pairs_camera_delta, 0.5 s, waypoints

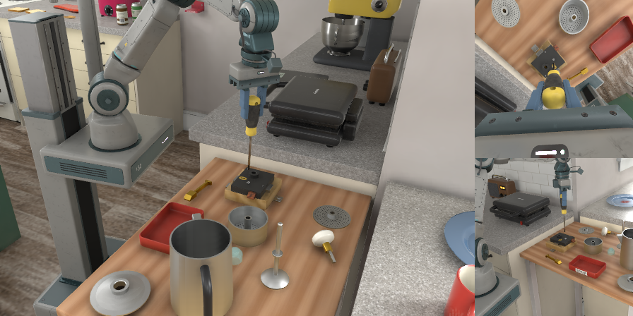R 35 -111 1008, -5 86 51, -87 22 -44, 31. Base. Camera 1493, 3 -87 -49

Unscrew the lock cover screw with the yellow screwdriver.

position x=+1 y=+0 z=+0 rotation rx=-2.2 ry=+54.8 rz=+30.9 grip=-9 | base forward=+0 left=+0 turn_left=+0.0
